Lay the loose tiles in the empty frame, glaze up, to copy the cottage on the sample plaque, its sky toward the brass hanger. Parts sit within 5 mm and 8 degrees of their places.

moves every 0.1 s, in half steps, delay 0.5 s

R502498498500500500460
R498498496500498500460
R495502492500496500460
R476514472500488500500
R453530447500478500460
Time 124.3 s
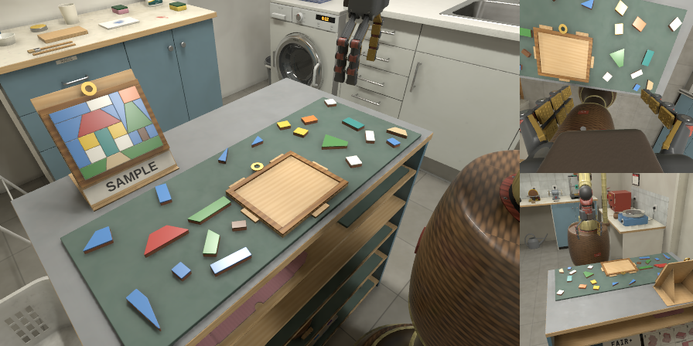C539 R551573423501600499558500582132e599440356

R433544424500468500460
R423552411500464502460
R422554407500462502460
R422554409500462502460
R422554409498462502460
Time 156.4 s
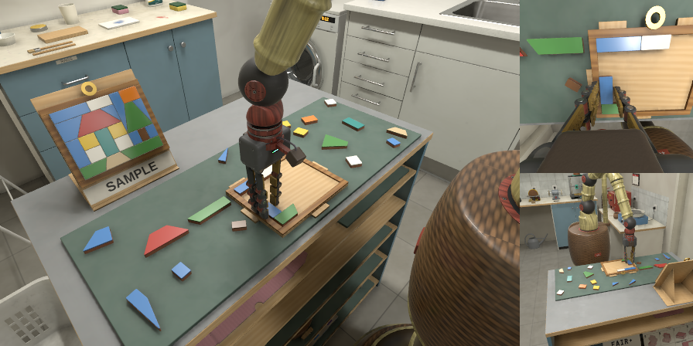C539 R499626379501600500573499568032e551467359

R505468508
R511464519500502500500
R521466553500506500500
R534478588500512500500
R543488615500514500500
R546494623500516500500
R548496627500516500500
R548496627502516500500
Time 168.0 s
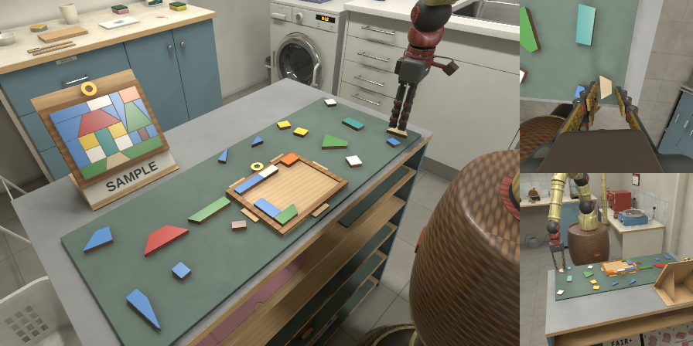C539 R596623454499600499563501577036e604465399

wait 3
R502506496
R502514496
R500524496
R500526498502498500486
R500522498
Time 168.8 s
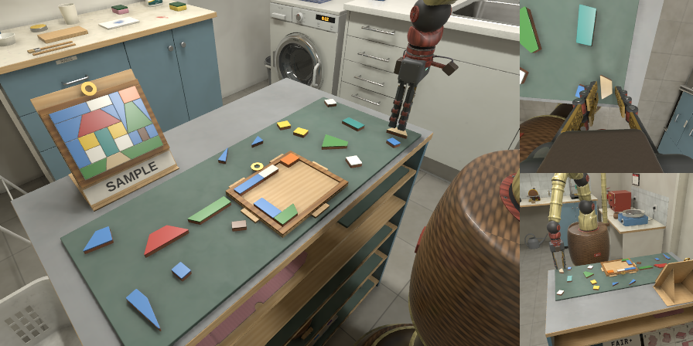C539 R596622454500600499563501577036e604465398

R500508498500500500500
R500498498
hold
hold
hold
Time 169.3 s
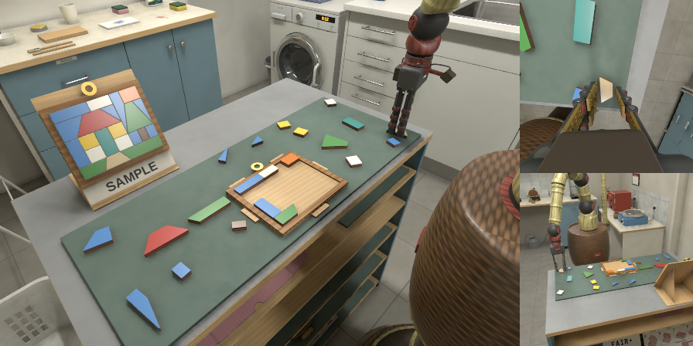C539 R596628454500600499563501578036e603467401

hold
hold
R500488498
R500478498
R494468494502496500500
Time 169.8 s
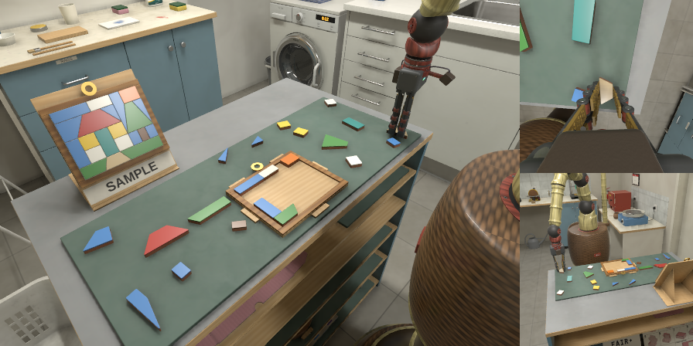C539 R596629454500600499563501578026e603468402

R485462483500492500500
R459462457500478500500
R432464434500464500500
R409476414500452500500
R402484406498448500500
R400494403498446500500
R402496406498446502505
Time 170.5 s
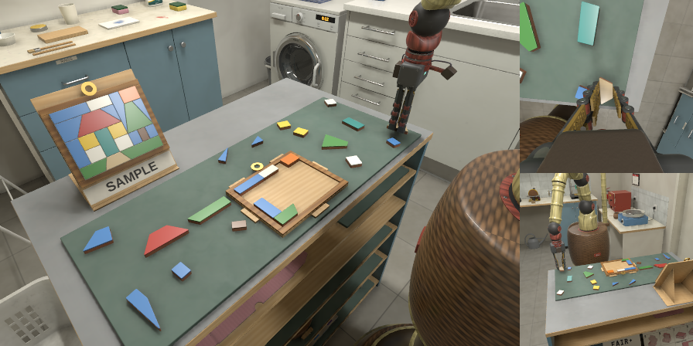C539 R594624453500600500561501579026e603465398

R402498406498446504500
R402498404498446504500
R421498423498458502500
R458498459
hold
